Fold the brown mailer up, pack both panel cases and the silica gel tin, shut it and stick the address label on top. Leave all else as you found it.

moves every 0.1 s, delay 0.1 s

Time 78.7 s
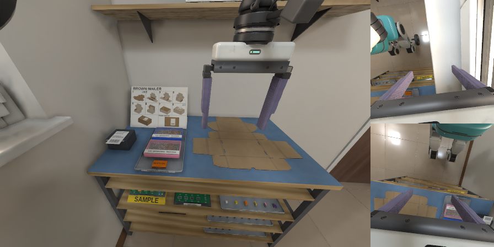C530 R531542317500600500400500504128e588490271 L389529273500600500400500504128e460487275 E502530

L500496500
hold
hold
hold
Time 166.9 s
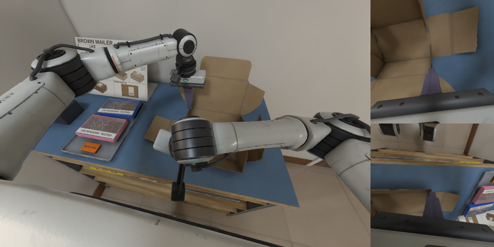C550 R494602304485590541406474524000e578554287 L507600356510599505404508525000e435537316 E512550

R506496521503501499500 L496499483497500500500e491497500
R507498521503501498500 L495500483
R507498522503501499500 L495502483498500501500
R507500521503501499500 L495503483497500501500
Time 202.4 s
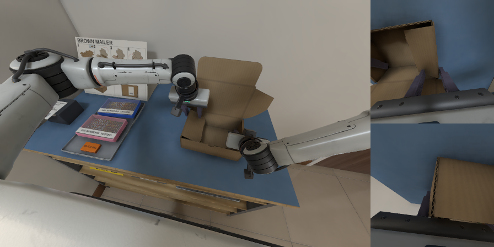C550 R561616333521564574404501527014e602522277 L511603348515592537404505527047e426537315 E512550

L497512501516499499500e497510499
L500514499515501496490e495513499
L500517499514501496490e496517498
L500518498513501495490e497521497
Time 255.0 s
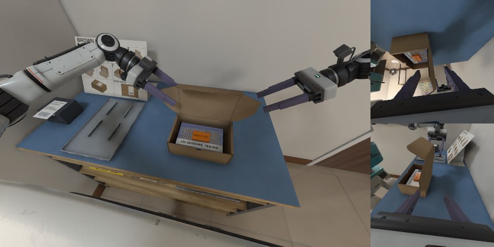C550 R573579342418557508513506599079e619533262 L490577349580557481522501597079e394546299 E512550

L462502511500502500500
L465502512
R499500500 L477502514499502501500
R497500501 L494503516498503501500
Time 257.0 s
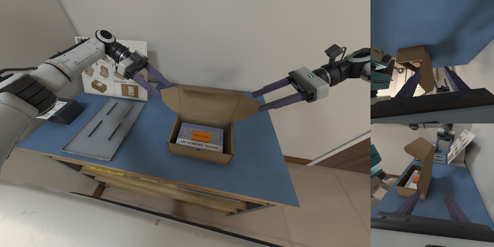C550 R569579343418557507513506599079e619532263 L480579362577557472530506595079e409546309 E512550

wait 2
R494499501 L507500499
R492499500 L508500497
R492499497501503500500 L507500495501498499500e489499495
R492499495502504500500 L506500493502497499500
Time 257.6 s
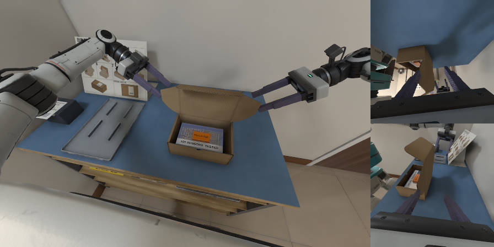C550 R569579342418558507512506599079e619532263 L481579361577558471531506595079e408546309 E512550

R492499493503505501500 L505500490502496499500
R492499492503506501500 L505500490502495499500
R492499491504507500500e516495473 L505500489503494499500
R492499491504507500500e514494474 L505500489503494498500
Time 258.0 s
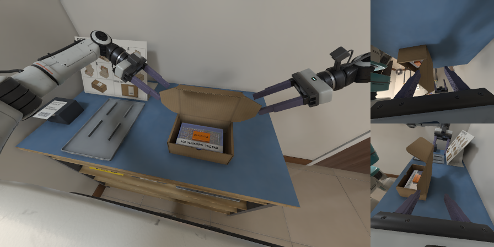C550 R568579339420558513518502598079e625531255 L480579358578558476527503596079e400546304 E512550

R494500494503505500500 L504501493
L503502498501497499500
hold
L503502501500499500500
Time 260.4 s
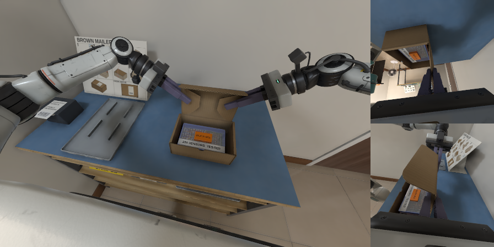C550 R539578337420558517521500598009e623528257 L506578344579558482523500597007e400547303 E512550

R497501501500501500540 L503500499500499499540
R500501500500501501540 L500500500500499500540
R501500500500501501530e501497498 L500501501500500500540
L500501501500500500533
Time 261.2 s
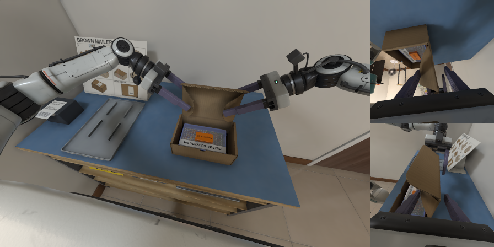C550 R538578337420557518522501598079e623527257 L507579343580558482522500597079e400548303 E512550

R510500491 L487499496
R520500483 L475499493
R526500482 L470500495
R528500486 L469500499
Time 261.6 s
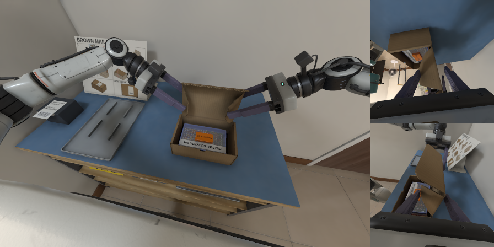C550 R544578332420557518523500597079e627528250 L500578341580558482522500598079e393548299 E512550

R529500491 L470500504
R528500494 L472500507e491496493
R517500497 L483500505e495496496
hold
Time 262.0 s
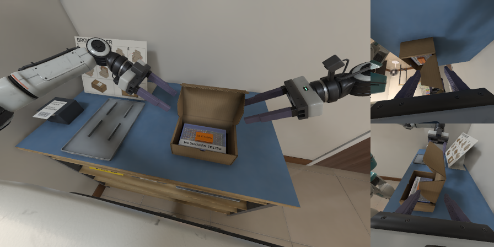C550 R555578328420557518523500597079e630529244 L488578343580557482522500598079e389547295 E512550

hold
hold
hold
hold
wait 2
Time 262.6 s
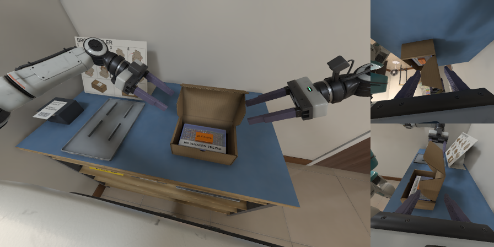C550 R556578328420557518522500597079e630529244 L487578343580558482522500597079e389547295 E512550

hold
R506487494499500492510 L489502503505497506495
R512474487497499484521 L477504506509494511490
R514469485496499482500e496467494 L472504506511494513500
R513472486496500482530 L473505507511494513485
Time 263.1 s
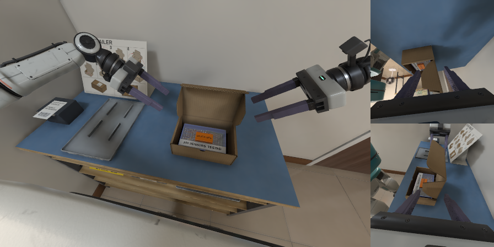C550 R560569324432571515522500598081e630520242 L479580345572569494516491598070e384543291 E512550

R506475490496500482500 L474504507511494513500
R498478494496499482514 L473503506511494513495
R488482498495499482500 L472504507511494513500
R481486502496500482507 L472504507511494513495
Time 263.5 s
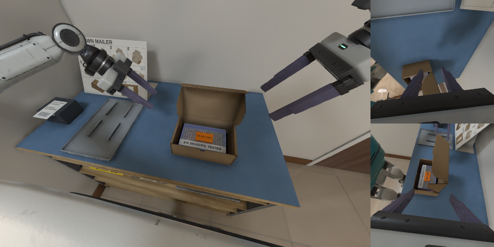C550 R561560321451586511521500598117e626510244 L468581348559580512511478597059e380540286 E512550

R475490504496500482500 L472503507511494513500
R472493504496500483500e459468528 L472503506511494513495
R467499507497500484500e454473528 L472502506511493513500
R462504509497500486500e450480530 L472502507511493513494
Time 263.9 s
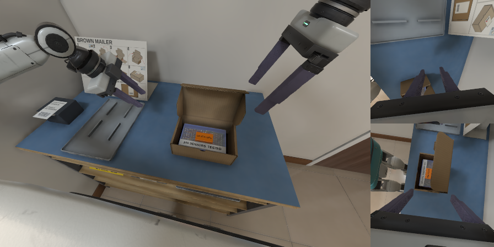C550 R547556323479598505521500598124e605493259 L454582351537587534507461592049e375538279 E512550

R459509510497500486500 L473502507511494513500
R459512510498499487500 L473501506511494513495
R469519506499499491500 L472501506511494513500
R481524501499500495500 L472501506511494513495
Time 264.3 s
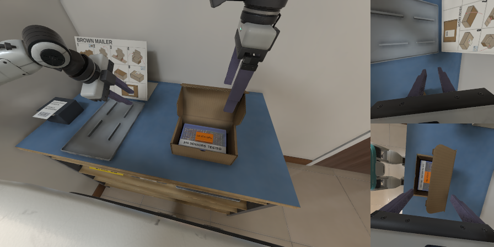C550 R531562327498600500521500598124e583490271 L442583354516584551507447585038e372537274 E512550

R491518491 L472500505510493513500
R495509481499500500500 L472499505511493513495
R495506476498500501500 L470500504511494514500
R494510475496500501500e505497496 L469501502511494513497
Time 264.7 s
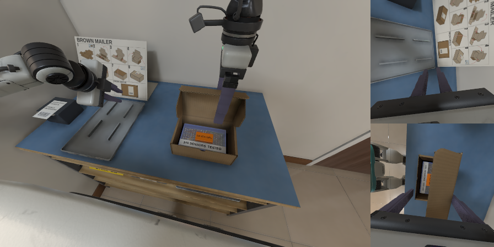C550 R527567320500600498521502598124e583490271 L429583356494575565511435575028e370538271 E512550

R495515476493500502500e503502500 L467502500511495510500
R495519477490500503500 L464504496510496507500
R496522480486500503500 L462505492510499502500
R497522485485500503500 L460507488510501498500e486488440
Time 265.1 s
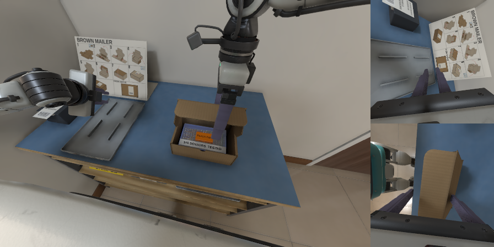C550 R525574311497599488521513597124e584491272 L415584356483564575515426566025e367537263 E512550

R498515492491500502500 L457508485510502497500e491487433
L455508484510503496500
L455509483510503496500
L455509482510502497500
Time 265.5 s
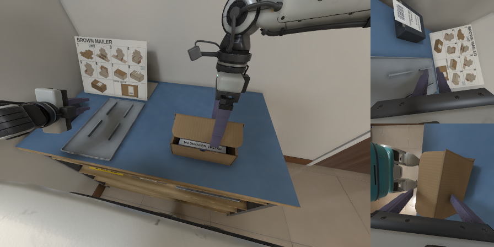C550 R524578308495597477521523595124e583496276 L395588349488552585513416553025e364531235 E512550

L455509482510502497500
Re500501501 L455509482510503496500e513525452
L455509482509503496500e517538456
R500501500499500500500 L455509482509502497500e519542463
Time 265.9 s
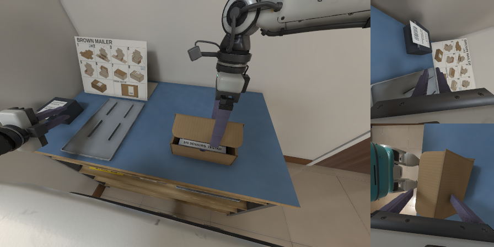C550 R524579308495597477521523595124e584497276 L375592341493539592509409539025e368536212 E512550

L455509483510502497500e519542474
L456509483510503497500e518542484
L459509488509503497500
L462508495508502497500
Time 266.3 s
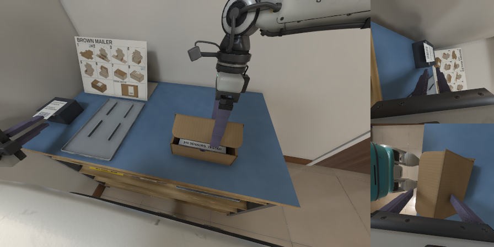C550 R524579308495597477521524595124e583497276 L352597333499523597505403523025e378559200 E512550

L467507505508501497500
L472505512507501498500
L484503510
L495501504
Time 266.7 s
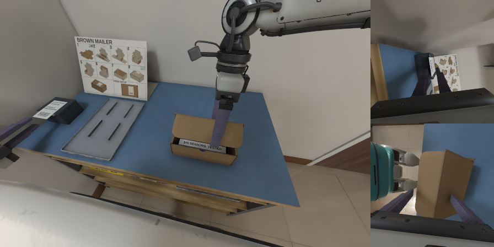C550 R525579308495597477521524595124e584497276 L341599336502514599503401514025e378568208 E512550

hold
hold
R501503503500500500487
R502505506502500500474
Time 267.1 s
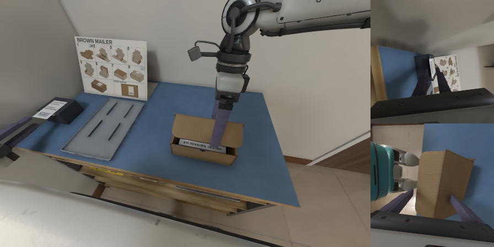C550 R525579309495597477521523595124e583497276 L341599336502514599503401514025e377568208 E512550

R502507507502500500500
R502507506503500499464
R502510505508500498500
R501520498509500497490
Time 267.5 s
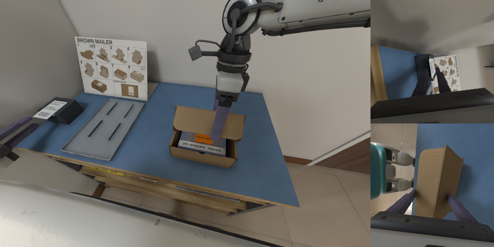C550 R525580313497599489521511597088e584495275 L341599336501514599503401514025e378568208 E512550

R501520500510500497490
R501509504513500498472
R501506506515500498500e495483489
R502506507514500497500
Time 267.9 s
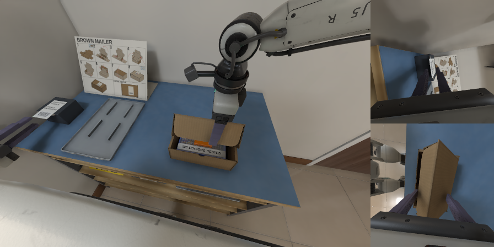C550 R526586314502600509521491597074e583489271 L341599336501514599503401514025e377568208 E512550

R501504504508500498500
R500503500503500499497
R500506499506500499500
R499511496510500498500
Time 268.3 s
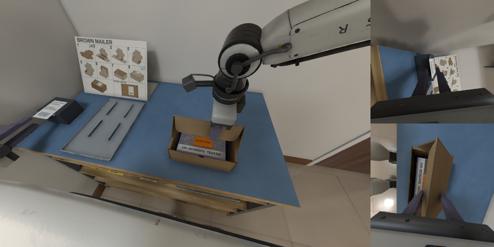C550 R526588315504598521521479595058e580485268 L341599336501514599503401514025e377568208 E512550

R499513496512500497500
R499513496511500497500
R500510497506500498500
hold
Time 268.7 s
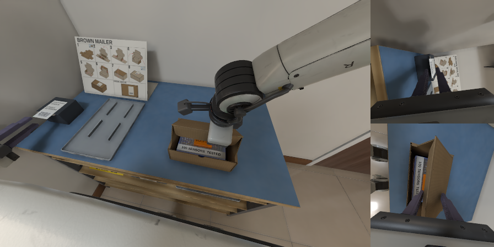C550 R526592314508593537520462590058e572480266 L341599336501514599503401514025e378568208 E512550

hold
hold
R499505496495500501513
R497508492491501502522
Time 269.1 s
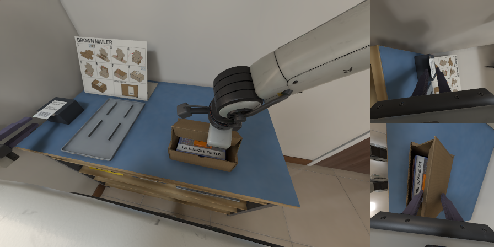C550 R526592313508593535520464591058e573481266 L341599336501514599503401514025e378568208 E512550

R496509489490501502500
R497509489491500502500
R498505495494499502500
hold
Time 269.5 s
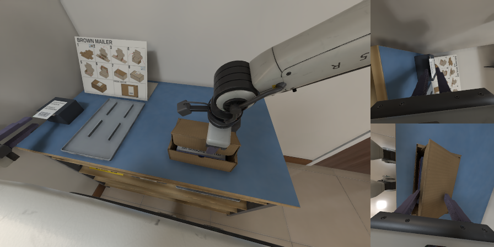C550 R524595309505597525521475594081e576484269 L341599336501514599503401514025e377568208 E512550

hold
hold
hold
R499502496495500501508
R498502493492500502517
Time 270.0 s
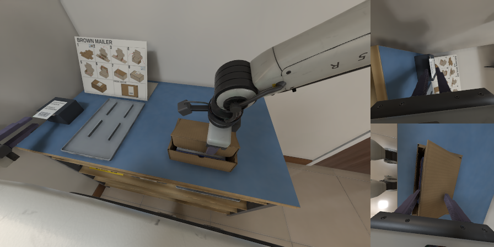C550 R524595309505597524521476595081e577485269 L341599336501514599503401514025e377568208 E512550

R498503492491500502500
R498503491490500502525
R498501493490500502500e506509506
R498503492490500502500
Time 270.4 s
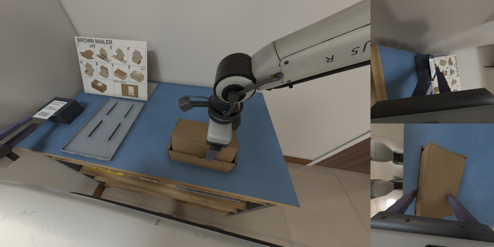C550 R524595307503599514522486597106e580488271 L341599336501514599503401514025e378568208 E512550

R498507493491500502500
R499511494492500502500
R499512497
R499511498
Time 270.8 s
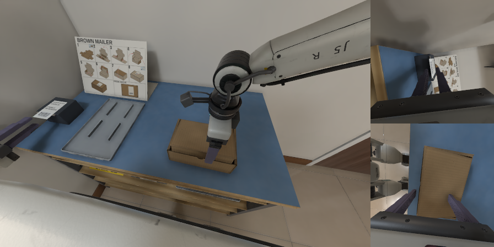C550 R523598304500600501522499597106e581493274 L341599336501514599503401514025e377568208 E512550

R500507499
hold
hold
R514488494499500503460 L501501507
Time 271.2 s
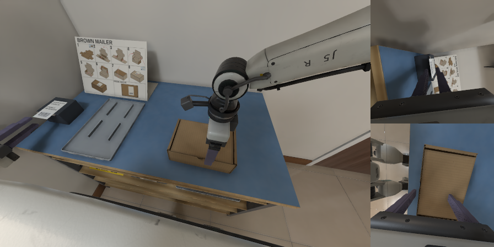C550 R523600305500600502523498597106e581494275 L341599336501514599503401514025e378568208 E512550

R529474490499500506460 L502502513
R536470494501501508460 L504501515
R537473500502501509500 L503503515
R537478508502500511460e550512464 L502503515
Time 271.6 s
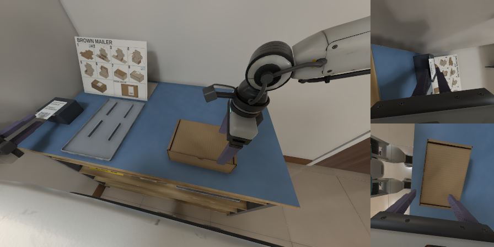C550 R536589302490599503524499597091e603493261 L342600342502514599503401514025e376569213 E512550

R539483515502500512460e546520466 L503503513500500500475
R540485519503500513460e541526468 L502501509
R537487518503500513460e532526472
R523492511501500508462e517516484
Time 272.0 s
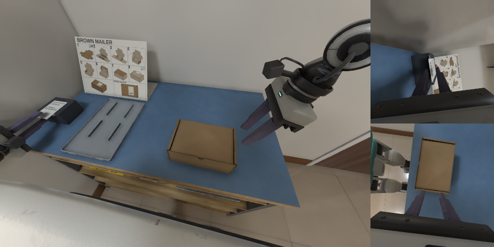C550 R553581308470595508524500597027e622503246 L343601346502514599503401514025e375570216 E512550

hold
R499500501500500499500
hold
R500500500
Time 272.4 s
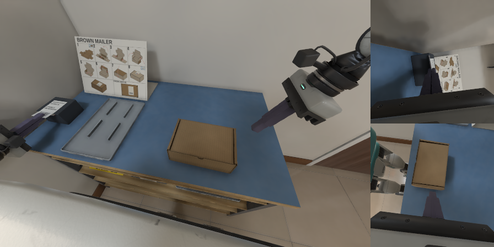C550 R557580310466594508523500597000e623504245 L343601346502514599503401514000e375570216 E512550

hold
hold
L499488498498500501500
L501477497495500501500
L516475496493500501500
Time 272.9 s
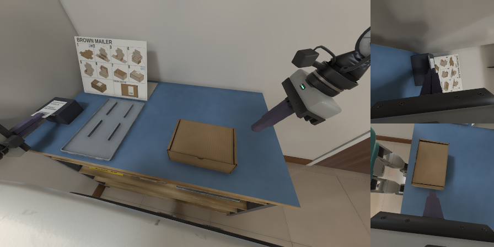C550 R557580310467594508524500597000e623504245 L342597346501516599503401516000e373564214 E512550

L534476499494500501500
L543480502494500502500
L546482503493500502500
L548485504492499502500
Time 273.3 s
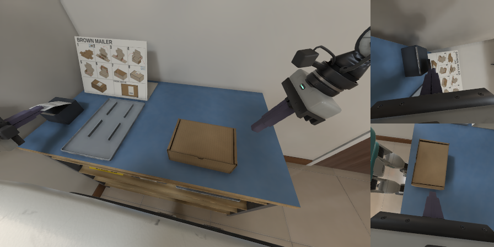C550 R557580310467594508524500597000e623504245 L357587346500526596506404526000e370545210 E512550

L549488506492499503500
L549491507492498503500
L548493508491497503500
L549494509490498504500
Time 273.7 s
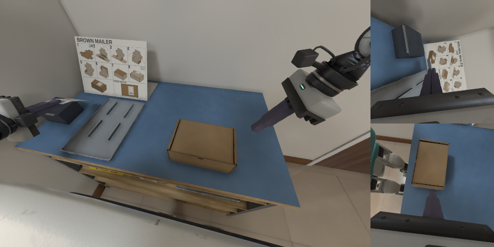C550 R557580310467594508524500597000e623504245 L376582348497537593508407537000e367529216 E512550

L549494509490498504500
L549494508491497504500e495502543
L549494508491497504500e494520547
L548493508491497504500
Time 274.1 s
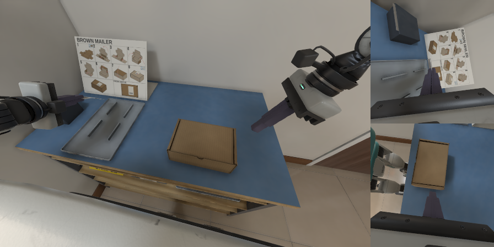C550 R557580310467594508524500597000e623504245 L402579352490552585512416553000e365524240 E512550

L548494507491497504500
L547494505490497504500
L547494502491497503500
L549493499493498502500e534532568
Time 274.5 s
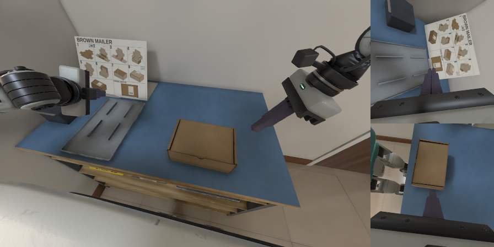C550 R557580310467594508524500597000e623504245 L423576354483563576514425565000e371543271 E512550

L550493496494500502500e540522561
L549494492495501501500
L549496489496501499500e544506545
L550496487497501499500e541493540
